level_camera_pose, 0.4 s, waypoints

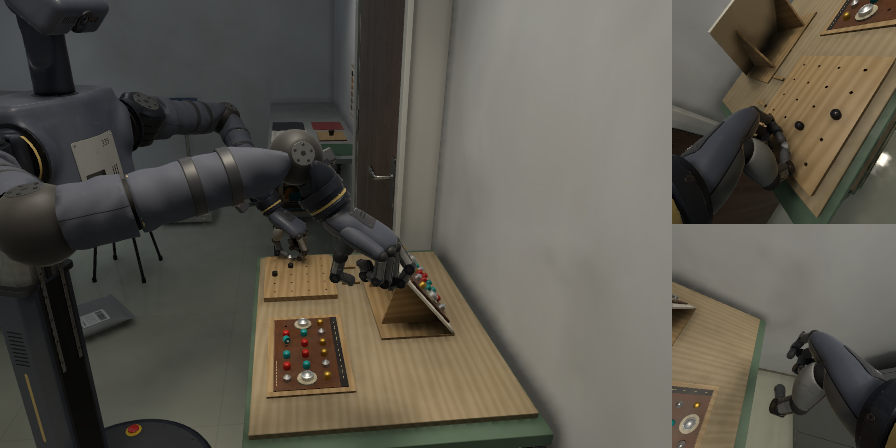R 52 372 639, 0 100 0, 98 0 -20, 28, tips 16 17 107, 16 77 108, 6 43 74, -10 40 66, -21 39 59. L -114 602 1188, 0 100 0, -93 0 36, 2, tips 18 -34 106, 19 -58 108, 7 -43 68, -10 -40 61, -21 -40 55. Base. Camera 625, 0 39 92, 100 -1 0
R513593410500600500598500480028t500500500i500500500m500500500r500500500l500500500 L472651547500600500407500536002t500500500i500500500m500500500r500500500l500500500 B500500500

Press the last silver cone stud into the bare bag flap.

R513593410500600500598500481028t500500499l500500499 L472645543500600500407500536000t501492497i501509495m500500497r500500497l500500498
